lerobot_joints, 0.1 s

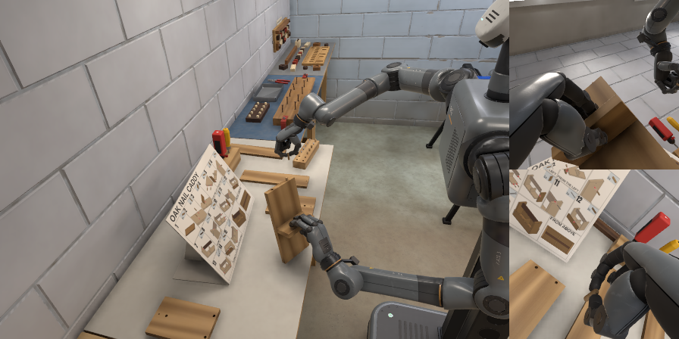R joints 55 66 -64 109 55 -56 55, 623 -179 180, -8 8 -99, 99 14 -7, 0, tips 18 36 106, 25 55 108, 6 45 63, -14 43 57. L joints -15 14 -16 92 -20 49 26, 509 140 144, 83 -53 -18, -9 18 -98, 9, tips 17 -32 123, 25 -59 125, 6 -57 124, -13 -56 121. Torso joints 758. Base. Camera 339 898 892, 31 -77 -57, -95 -31 -8
{"right_j1.pos": 54.7, "right_j2.pos": 66.2, "right_j3.pos": -64.1, "right_j4.pos": 108.5, "right_j5.pos": 54.9, "right_j6.pos": -56.1, "right_j7.pos": 55.4, "right_grip.pos": 0, "right_thumb_x.pos": 17.5, "right_thumb_y.pos": 36.1, "right_thumb_z.pos": 106.5, "right_index_x.pos": 24.7, "right_index_y.pos": 55.2, "right_index_z.pos": 107.7, "right_middle_x.pos": 5.6, "right_middle_y.pos": 44.7, "right_middle_z.pos": 63.2, "right_ring_x.pos": -13.6, "right_ring_y.pos": 43.1, "right_ring_z.pos": 56.6, "left_j1.pos": -15.4, "left_j2.pos": 13.7, "left_j3.pos": -15.6, "left_j4.pos": 91.8, "left_j5.pos": -20.0, "left_j6.pos": 49.2, "left_j7.pos": 25.7, "left_grip.pos": 9, "left_thumb_x.pos": 17.4, "left_thumb_y.pos": -32.4, "left_thumb_z.pos": 123.2, "left_index_x.pos": 24.5, "left_index_y.pos": -58.6, "left_index_z.pos": 124.8, "left_middle_x.pos": 5.6, "left_middle_y.pos": -57.2, "left_middle_z.pos": 124.3, "left_ring_x.pos": -13.3, "left_ring_y.pos": -55.6, "left_ring_z.pos": 121.1, "t1.pos": 758.5, "forward.pos": 0.0, "left.pos": 0.0, "turn_left.pos": 0.0}

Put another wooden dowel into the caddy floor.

{"right_j1.pos": 58.3, "right_j2.pos": 61.4, "right_j3.pos": -63.4, "right_j4.pos": 108.3, "right_j5.pos": 57.3, "right_j6.pos": -60.1, "right_j7.pos": 55.0, "right_grip.pos": 0, "right_thumb_x.pos": 18.0, "right_thumb_y.pos": 38.6, "right_thumb_z.pos": 105.3, "right_index_x.pos": 24.8, "right_index_y.pos": 53.1, "right_index_z.pos": 106.3, "right_middle_x.pos": 5.6, "right_middle_y.pos": 44.7, "right_middle_z.pos": 63.1, "right_ring_x.pos": -13.5, "right_ring_y.pos": 43.2, "right_ring_z.pos": 56.6, "left_j1.pos": -15.4, "left_j2.pos": 13.6, "left_j3.pos": -15.6, "left_j4.pos": 91.7, "left_j5.pos": -20.0, "left_j6.pos": 49.2, "left_j7.pos": 25.7, "left_grip.pos": 0, "left_thumb_x.pos": 25.9, "left_thumb_y.pos": -79.3, "left_thumb_z.pos": 95.1, "left_index_x.pos": 21.5, "left_index_y.pos": -28.1, "left_index_z.pos": 108.3, "left_middle_x.pos": 5.6, "left_middle_y.pos": -43.2, "left_middle_z.pos": 117.3, "left_ring_x.pos": -13.3, "left_ring_y.pos": -47.6, "left_ring_z.pos": 117.4, "t1.pos": 758.4, "forward.pos": 0.0, "left.pos": 0.0, "turn_left.pos": 0.0}
